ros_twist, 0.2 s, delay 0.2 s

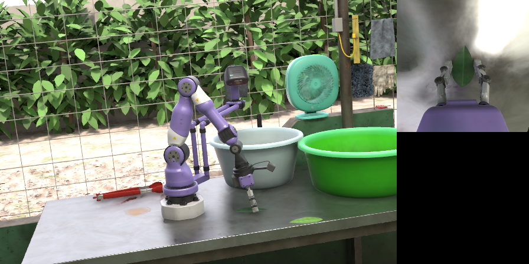R 224 100 18, 17 11 -98, 55 -83 0, 45. Camera 1061 -1320 575, -58 80 -17, 81 57 -9

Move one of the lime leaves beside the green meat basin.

twist: {linear: {x: 0.000, y: 0.000, z: 0.026}, angular: {x: 0.00, y: 0.00, z: 0.00}}
gripper: {position: 0.045}
